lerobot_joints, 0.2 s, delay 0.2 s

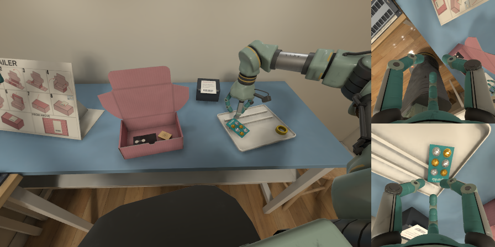R joints 103 54 -108 91 -113 99 93, 522 -359 73, 0 0 -100, -3 100 0, 35, tips 0 -28 145, 21 12 145, -21 12 145. L joints 148 47 -123 98 -95 111 -14, 460 297 344, 17 0 -99, 92 -34 16, 44, tips 0 30 147, 25 -15 147, -26 -15 147. Torso joints 255. Base. Head -15 46. Camera 103 -22 512, 67 -18 -72, -26 -97 0
{"right_j1.pos": 102.6, "right_j2.pos": 53.7, "right_j3.pos": -107.7, "right_j4.pos": 90.8, "right_j5.pos": -113.3, "right_j6.pos": 99.1, "right_j7.pos": 93.2, "right_grip.pos": 25, "right_thumb_x.pos": 0.0, "right_thumb_y.pos": -27.6, "right_thumb_z.pos": 145.5, "right_index_x.pos": 21.1, "right_index_y.pos": 12.1, "right_index_z.pos": 145.2, "right_middle_x.pos": -21.1, "right_middle_y.pos": 12.4, "right_middle_z.pos": 145.0, "left_j1.pos": 147.8, "left_j2.pos": 46.5, "left_j3.pos": -122.9, "left_j4.pos": 97.7, "left_j5.pos": -94.8, "left_j6.pos": 110.7, "left_j7.pos": -14.0, "left_grip.pos": 31, "left_thumb_x.pos": 0.0, "left_thumb_y.pos": 29.9, "left_thumb_z.pos": 146.7, "left_index_x.pos": 25.5, "left_index_y.pos": -15.0, "left_index_z.pos": 146.8, "left_middle_x.pos": -26.0, "left_middle_y.pos": -15.2, "left_middle_z.pos": 146.5, "t1.pos": 255.5, "forward.pos": 0.0, "left.pos": 0.0, "turn_left.pos": 0.0, "pan.pos": -15.2, "tilt.pos": 45.7}

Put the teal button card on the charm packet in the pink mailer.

{"right_j1.pos": 102.6, "right_j2.pos": 53.7, "right_j3.pos": -107.7, "right_j4.pos": 90.9, "right_j5.pos": -113.3, "right_j6.pos": 99.1, "right_j7.pos": 93.3, "right_grip.pos": 23, "right_thumb_x.pos": 0.0, "right_thumb_y.pos": -28.1, "right_thumb_z.pos": 146.6, "right_index_x.pos": 22.9, "right_index_y.pos": 13.5, "right_index_z.pos": 146.8, "right_middle_x.pos": -23.2, "right_middle_y.pos": 13.5, "right_middle_z.pos": 146.5, "left_j1.pos": 147.9, "left_j2.pos": 46.5, "left_j3.pos": -122.9, "left_j4.pos": 97.7, "left_j5.pos": -94.8, "left_j6.pos": 110.7, "left_j7.pos": -14.0, "left_grip.pos": 31, "left_thumb_x.pos": 0.0, "left_thumb_y.pos": 29.8, "left_thumb_z.pos": 146.7, "left_index_x.pos": 26.2, "left_index_y.pos": -15.2, "left_index_z.pos": 146.8, "left_middle_x.pos": -26.6, "left_middle_y.pos": -15.1, "left_middle_z.pos": 146.8, "t1.pos": 255.5, "forward.pos": 0.0, "left.pos": 0.0, "turn_left.pos": 0.0, "pan.pos": -15.2, "tilt.pos": 45.7}
